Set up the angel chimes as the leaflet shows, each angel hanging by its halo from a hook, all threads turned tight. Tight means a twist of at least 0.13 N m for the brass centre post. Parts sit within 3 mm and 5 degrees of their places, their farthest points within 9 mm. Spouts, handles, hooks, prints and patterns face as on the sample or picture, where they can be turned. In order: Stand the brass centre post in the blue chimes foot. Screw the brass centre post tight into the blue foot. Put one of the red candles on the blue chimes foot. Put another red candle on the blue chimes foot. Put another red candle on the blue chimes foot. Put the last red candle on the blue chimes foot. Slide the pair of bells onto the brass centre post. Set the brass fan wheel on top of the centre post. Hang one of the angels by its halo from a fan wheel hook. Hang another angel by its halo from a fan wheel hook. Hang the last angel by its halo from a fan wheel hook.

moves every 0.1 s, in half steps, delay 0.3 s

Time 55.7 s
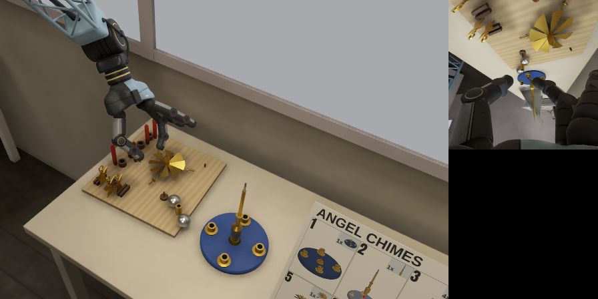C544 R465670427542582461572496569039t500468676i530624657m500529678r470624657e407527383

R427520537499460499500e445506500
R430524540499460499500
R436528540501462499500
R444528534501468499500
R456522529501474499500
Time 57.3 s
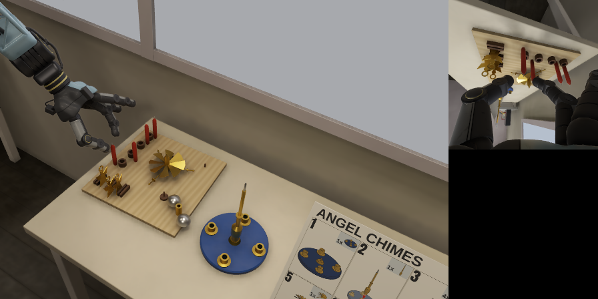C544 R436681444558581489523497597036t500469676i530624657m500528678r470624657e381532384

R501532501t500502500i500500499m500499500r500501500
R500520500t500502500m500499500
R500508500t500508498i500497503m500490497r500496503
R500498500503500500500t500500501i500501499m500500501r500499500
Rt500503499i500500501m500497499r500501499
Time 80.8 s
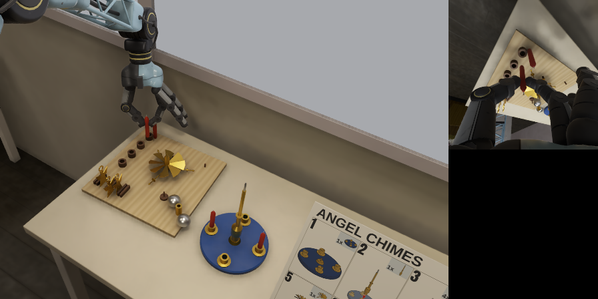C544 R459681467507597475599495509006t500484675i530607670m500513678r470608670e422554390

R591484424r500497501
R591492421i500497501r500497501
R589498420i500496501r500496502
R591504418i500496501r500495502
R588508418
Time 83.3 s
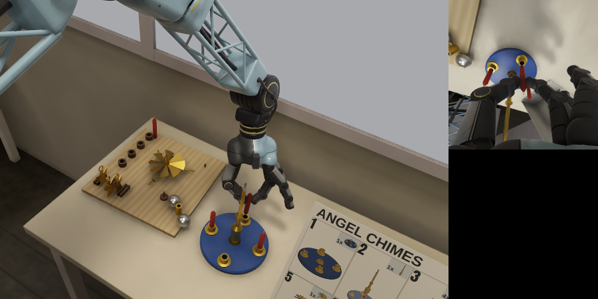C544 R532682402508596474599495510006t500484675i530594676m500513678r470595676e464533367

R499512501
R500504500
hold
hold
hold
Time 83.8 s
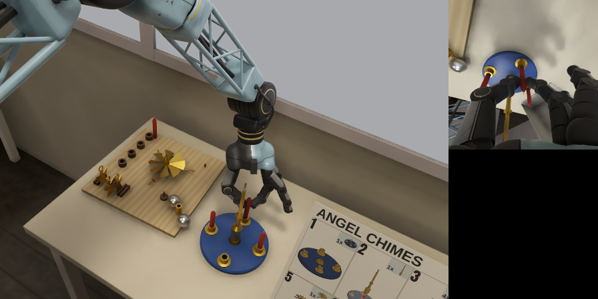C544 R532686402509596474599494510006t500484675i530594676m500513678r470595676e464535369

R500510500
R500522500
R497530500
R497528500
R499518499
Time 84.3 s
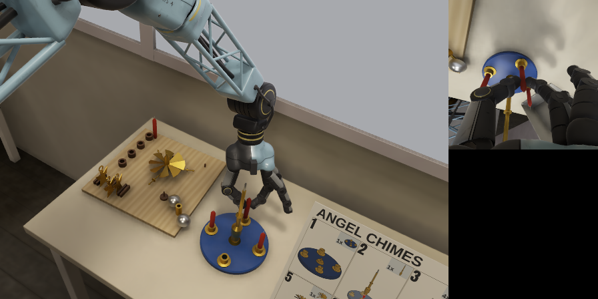C544 R532687402509596474599494510006t500484675i530594676m500513678r470595676e464536369

hold
R500508500
hold
hold
R500506500t500508497m500485494
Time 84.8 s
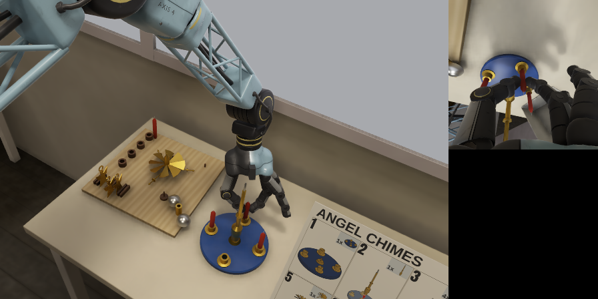C544 R532691402509596474599493510006t500484675i530594676m500513678r470595676e465539370

R500504500t500499500m500499500
Rm500501500
R499502499
Rt500499500
R500494500i500502499m500501500r500502499
R500476500t500495500i500504498m500505499r500504498
R499452501t500492500i500514493m500508499r500515492e497464486
R496434504500498500500t500493501i500522488m500506500r500520488
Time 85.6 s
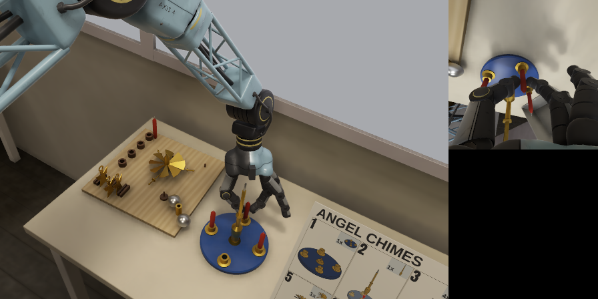C544 R532691402509596474599494510010t500482675i530594676m500515678r470595676e465539370

R490430507500492500500t500497501i500520488r500519488
R477440519500482500500i500515489r500515489
R461452532501472501500i500508493r500510493
R451468541501464501500i500505495r500506495
R450480546501460501500i500503497
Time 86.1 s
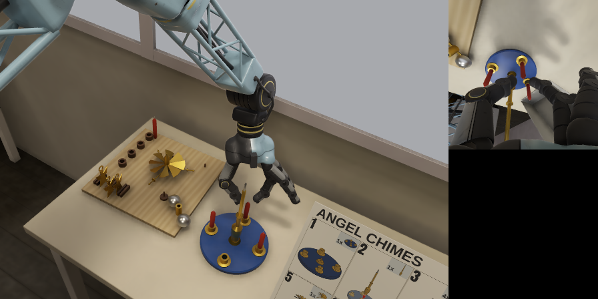C544 R531680402510596475599493512024t500475676i530615665m500522678r470614665e463530367

R445490547501460501500
R445492547501460501500r500501499
R445494547501460501500
R447498548503458503500
R447500548503458503500
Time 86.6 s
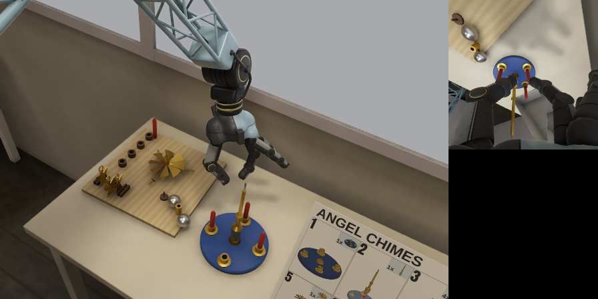C544 R520672412516597480591494541024t500475676i530624657m500522678r470624657e454521367

R447500546501460501500
R447498546501460501500
R445498550503460503500
R450500549501460504500
R448500547500460503500
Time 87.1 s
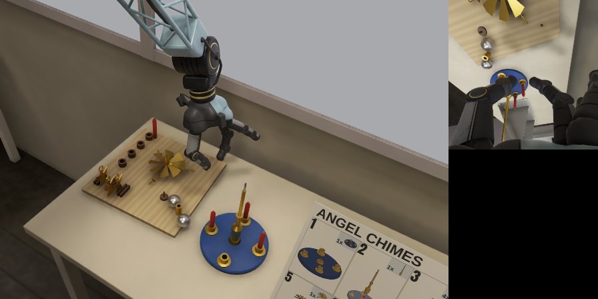C544 R507671424520597488571494570024t500475676i530624657m500522678r470625657e448518368

R448502547501458501500
R447500548503458503500
R450500549501460504500
R451502550500460503500
R450502549500460503500
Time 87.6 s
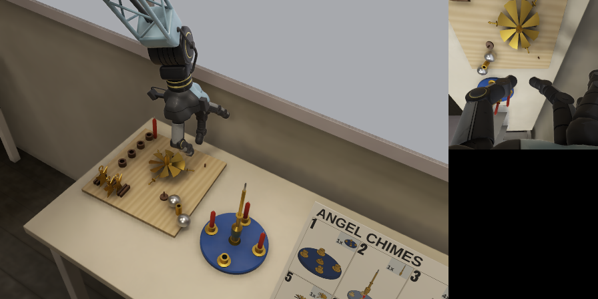C544 R493671437521598496542495590024t500475676i530624657m500522678r470625657e445517369

R448502547500458503500
R450500549500458503500
R451502550500460503500e513516504
R452504551500460503500e514520506
R455506549500460503500
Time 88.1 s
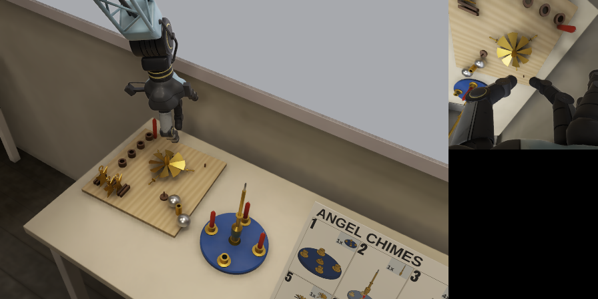C544 R481672449519598503508496600024t500475676i530624657m500522678r470625657e444519370

R457508550500458503500
R457510553500460503500
R461518554500460503500
R469524557500460503500
R479532551500466503500
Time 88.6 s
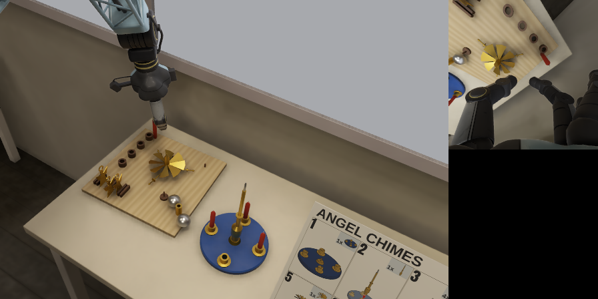C544 R469673461514599508472496596024t500475676i530624657m500522678r470625657e446524373

R491532542501474501500
R497522523501486501500
R500508508
hold
R500498500500500500500
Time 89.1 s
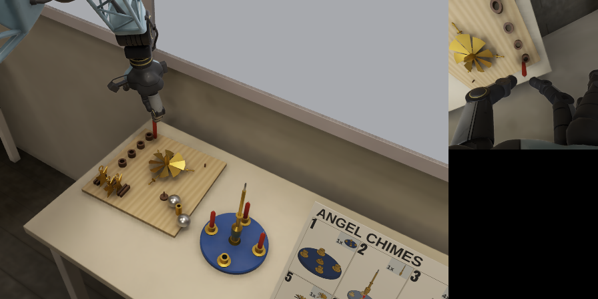C544 R462679474509599511445496583024t500475676i530624657m500522678r470625657e449537377

hold
R500500500
R501510499
R503530497501500499500
R503548497
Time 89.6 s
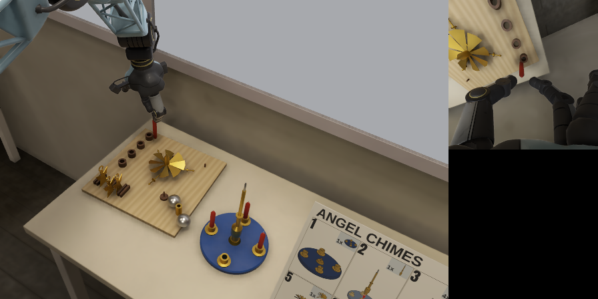C544 R462680475509599511442496582024t500475676i530624657m500522678r470625657e450539377

R500552497
R500538500
R499520499
R500504500
hold
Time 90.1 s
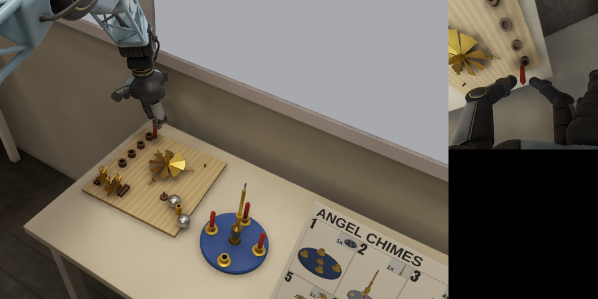C544 R462688475509599511443496582024t500475676i530624657m500522678r470625657e450543379

hold
Rt500502500m500499500
Rt500505500m500496500
Rt500505500
Rt500505500m500496500
Rt500505500m500496500
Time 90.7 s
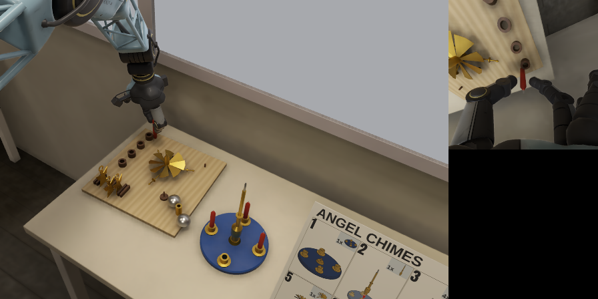C544 R462691475509599512443496582023t500476676i530624657m500522678r470625657e449545380

Rt500505500m500496500
Rt500505500m500496500
Rt500501500m500499500
Rt500506497i500498502m500489496r500497503
Rt500513494i500494505m500479490r500493506
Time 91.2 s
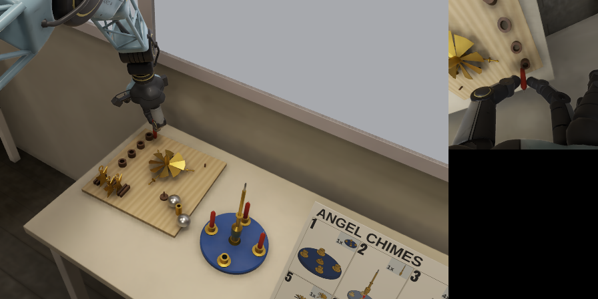C544 R462691475509599512442496582010t500483676i530624657m500516678r470625657e449545380

R500496500t500518491i500493506m500472486r500493506
R500478500i500492506r500492506
R500458497i500492506r500492506
R504444490500498500500i500492506m500473487r500492506
R509440478i500492505r500492505
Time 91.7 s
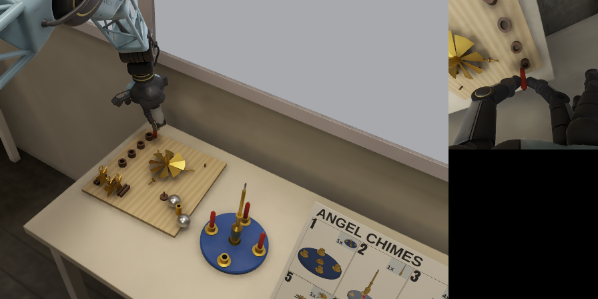C544 R462690475509599512442496582006t500485675i530618662m500514677r470618662e449545380

R522442454500496500500i500492505r500492505
R533442430500494500500i500492505r500492505
R541450410499492501500i500492505r500492505e545422437
R544462402499492501500i500492504r500493504
R547476396499490501500
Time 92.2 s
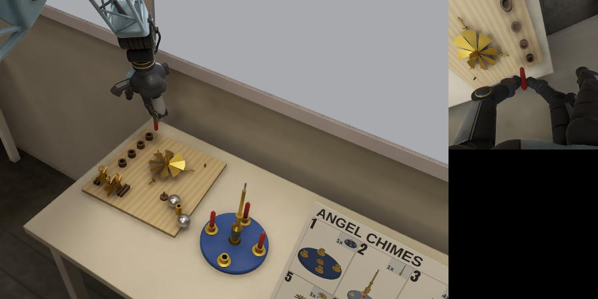C544 R465677469509599512441496580006t500485675i530606670m500514677r470606671e451533375

R549484392499490501500i500495502
R550490391499490501500
R550496391497492500500
R549502392497492500500
R547506393499492501500
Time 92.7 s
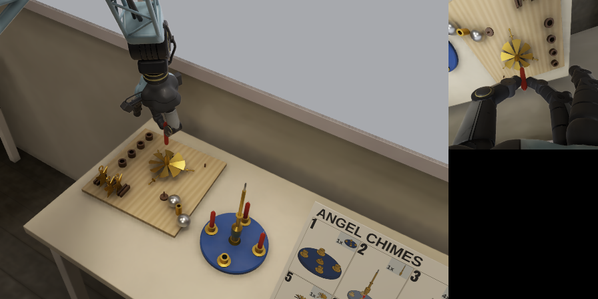C544 R476669444508599513434495575006t500485675i530597675m500514677r470599675e461515359

R550508393499490501500
R552510392500490500500
R550512394499490499500
R550512393497492500500
R552512395499492501500
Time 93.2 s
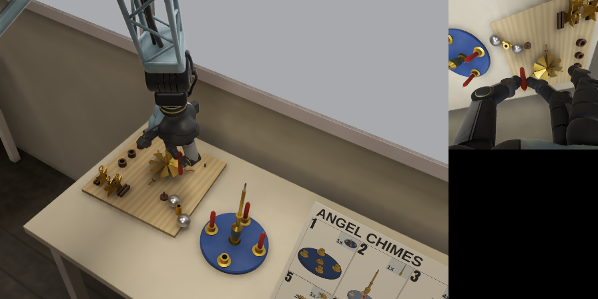C544 R489670417507599514429495570006t500485675i530596676m500514677r470598675e470506344

R554514395499490501500
R557516398499490501500
R560518404497490500500e555508428
R564524411499492499500
R564526422500492500500
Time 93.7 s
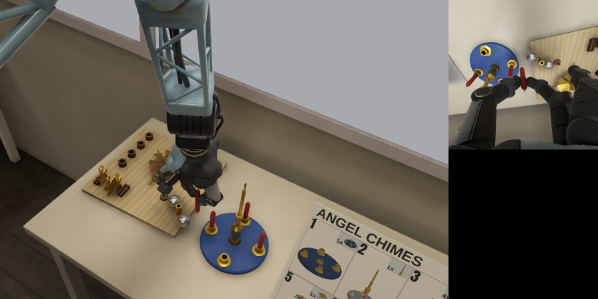C544 R502673391505599514423495564006t500485675i530596676m500514677r470598675e480503329

R556526443500492500500
R545522463500494500500
R524514482
R509506495
hold
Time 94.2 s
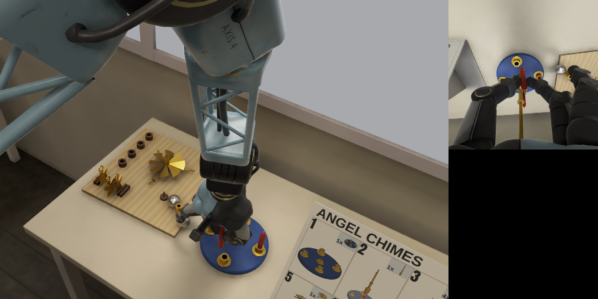C544 R516679372504599514418496558006t500485675i530596676m500514677r470598675e493506312

hold
R501504499503500503500
R503508497506500506500
R504514496506500506500
R501516499
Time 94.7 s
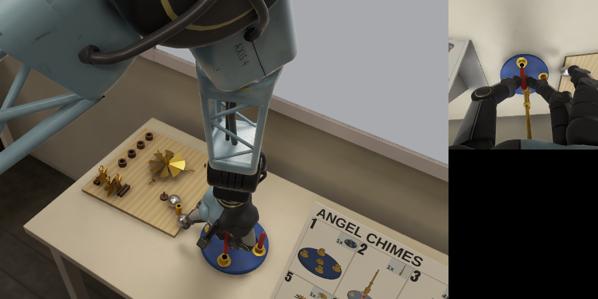C544 R518680370504599514418496557006t500485675i530596676m500514677r470598675e496509310

R499516501
R499516501
R500516500
R500516500
hold
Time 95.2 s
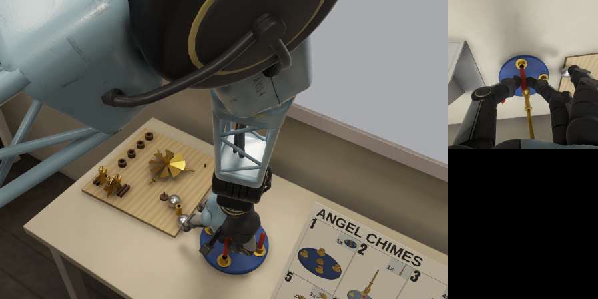C544 R519684370501599517418492557006t500485675i530596676m500514677r470598675e500512306

hold
hold
R500502500
hold
R500508500
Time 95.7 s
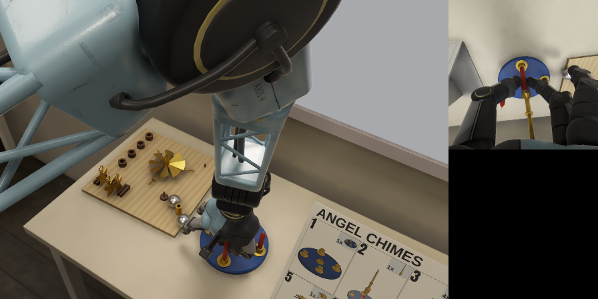C544 R519686370501599517418491557006t500486675i530596676m500514677r470598675e501514308

R500518500
R499528499
R500532500
R500526500
R499516499
R499510499
hold
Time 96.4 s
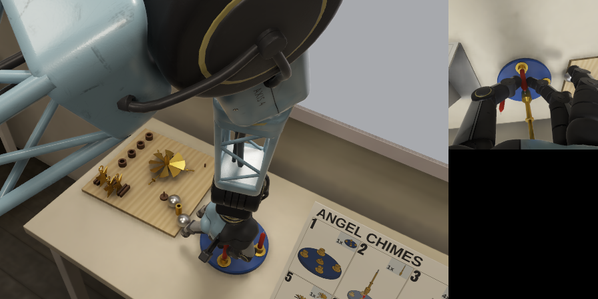C544 R519690370501599517418491557006t500486675i530596676m500515677r470598675e502517310

hold
Rt500508497m500485494
R500508500t500500501m500499500
R500506500t500499500m500500501
R499504501m500500499
Rt500499499m500500499
R497494500
